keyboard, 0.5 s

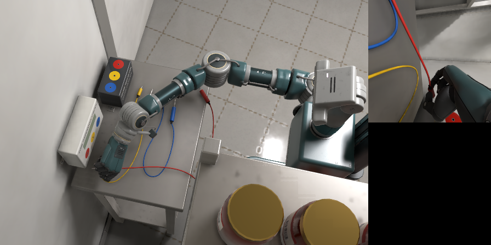R -236 1172 356, -72 68 -14, 12 -8 -99, 0, tips 18 36 105, 19 57 107, 7 45 62, -10 42 56, -22 42 50. Base. Camera 1211, 3 91 41, 100 -3 0

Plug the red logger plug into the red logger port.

> d50 r67 w17 k19 e10 j1 x1 thumb 0 2 -1 index 0 -2 -1 middle 0 0 1 ring 0 1 0
